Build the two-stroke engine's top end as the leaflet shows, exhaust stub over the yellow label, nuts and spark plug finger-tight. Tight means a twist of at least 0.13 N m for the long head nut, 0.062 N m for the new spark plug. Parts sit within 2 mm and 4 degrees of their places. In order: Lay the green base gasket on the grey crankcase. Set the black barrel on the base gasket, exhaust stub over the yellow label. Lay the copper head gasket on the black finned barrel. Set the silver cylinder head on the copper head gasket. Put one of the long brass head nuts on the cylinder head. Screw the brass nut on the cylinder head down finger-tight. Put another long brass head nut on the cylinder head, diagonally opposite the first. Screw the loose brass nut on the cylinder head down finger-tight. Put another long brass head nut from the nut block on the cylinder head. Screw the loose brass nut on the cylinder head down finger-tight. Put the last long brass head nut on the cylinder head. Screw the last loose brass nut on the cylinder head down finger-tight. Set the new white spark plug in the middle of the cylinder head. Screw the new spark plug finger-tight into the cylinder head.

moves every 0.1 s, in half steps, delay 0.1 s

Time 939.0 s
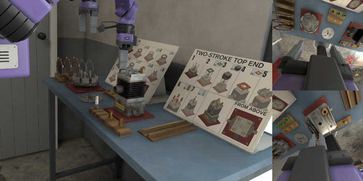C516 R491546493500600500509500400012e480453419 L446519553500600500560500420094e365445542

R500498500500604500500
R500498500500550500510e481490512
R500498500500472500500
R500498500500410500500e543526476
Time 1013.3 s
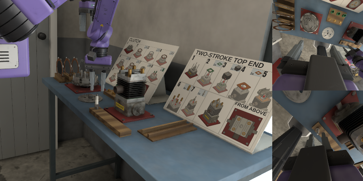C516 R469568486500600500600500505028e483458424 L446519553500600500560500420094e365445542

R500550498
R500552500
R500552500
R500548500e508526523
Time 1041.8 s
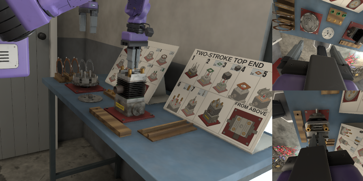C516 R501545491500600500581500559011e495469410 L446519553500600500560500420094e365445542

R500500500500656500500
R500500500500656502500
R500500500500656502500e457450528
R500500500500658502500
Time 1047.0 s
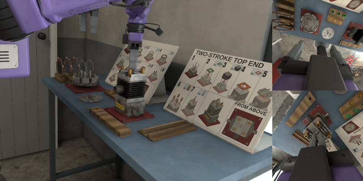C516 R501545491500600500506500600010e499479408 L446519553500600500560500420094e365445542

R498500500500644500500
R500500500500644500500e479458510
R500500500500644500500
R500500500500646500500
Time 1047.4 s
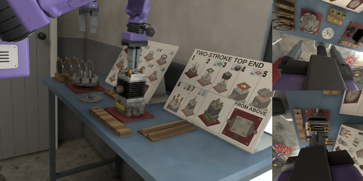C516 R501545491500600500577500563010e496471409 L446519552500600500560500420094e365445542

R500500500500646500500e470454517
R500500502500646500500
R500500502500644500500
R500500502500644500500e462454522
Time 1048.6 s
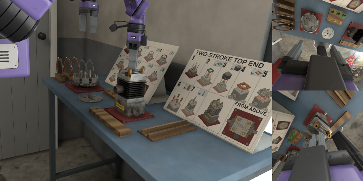C516 R500545491500600500477500403010e475449422 L446519553500600500560500420094e365445542

R502500500500628500500
R502500500500612498500e455486532
R500500500500588498500
R500500500500568498500
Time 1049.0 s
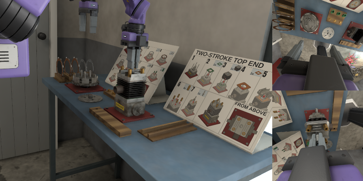C516 R500545491500600500419500441011e467446428 L446519553500600500560500420094e365445542

R500500500500542500500
hold
hold
hold
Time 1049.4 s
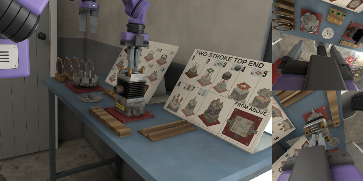C516 R501545491500600500408500462010e463445431 L446519553500600500560500420094e365445542

hold
R500500500500502500510
hold
hold
hold
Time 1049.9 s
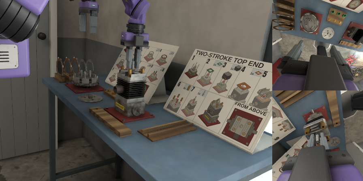C516 R501545491500600500407500463020e463445431 L446519553500600500560500420094e365445542

R500480498
R500444498
R497416494500488500500
R491410487500464500500
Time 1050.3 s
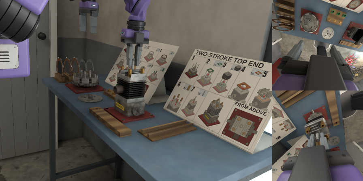C516 R501540491500600500407500463020e462444430 L446519553500600500560500420094e365445542

R477422469500438500540e499472434
R463436450500416500540e503470412
R449454430500404500540e503472394
R438472419498398500535e503480388
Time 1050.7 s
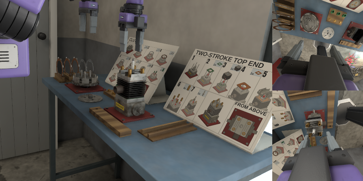C516 R497528486500600501425501434069e461439420 L446519553500600500560500420094e365445542

R443486428498414500500
R462496454498446500500
hold
hold
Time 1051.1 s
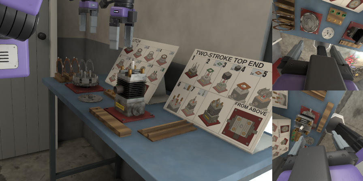C516 R489525475501600501461501408094e461437404 L446519552500600500560500420094e365445542

hold
hold
hold
hold
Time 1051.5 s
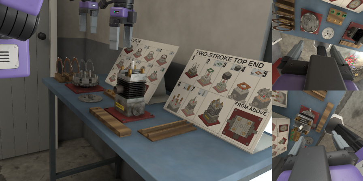C516 R489525475500600500462500408094e461437403 L446519553500600500560500420094e365445542

hold
hold
hold
hold
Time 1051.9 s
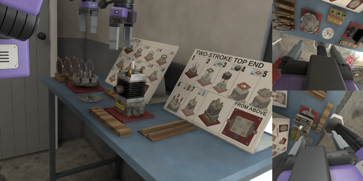C516 R489525475500600500462500408094e461437403 L446519553500600500560500420094e365445542

hold
hold
hold
hold
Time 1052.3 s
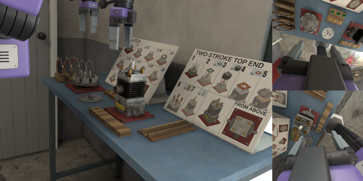C516 R488525475500600500462500408094e461437403 L446519553500600500560500420094e365445542

hold
hold
hold
hold
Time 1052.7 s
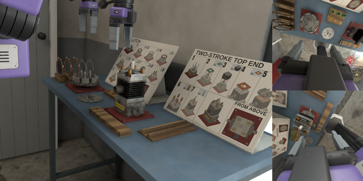C516 R489525475500600500462500408094e461437403 L446519553500600500560500420094e365445542

done
